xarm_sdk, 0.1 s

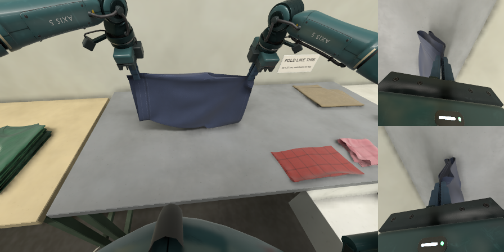R 628 -301 1106, 38 0 -93, -93 0 -38, 3. L 626 121 1130, 37 -1 -93, 93 0 37, 5. Base. Head -6 42. Camera 113 -9 1339, 74 -8 -67, -10 -99 0
right.set_servo_cartesian([628.2, -301.4, 1106.5, -157.7, 0.0, -90.2])
right.set_gripper_position(26)
left.set_servo_cartesian([626.2, 121.1, 1130.2, 158.3, 0.8, 89.7])
left.set_gripper_position(38)
base.move(0.0, 0.0, 0.0)
head.move(-6.0, 42.0)

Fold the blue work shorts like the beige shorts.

right.set_servo_cartesian([610.9, -302.5, 1095.5, -157.2, 0.0, -90.2])
right.set_gripper_position(44)
left.set_servo_cartesian([609.2, 122.9, 1120.1, 157.8, 0.8, 89.7])
left.set_gripper_position(0)
base.move(0.0, -0.1, 0.0)
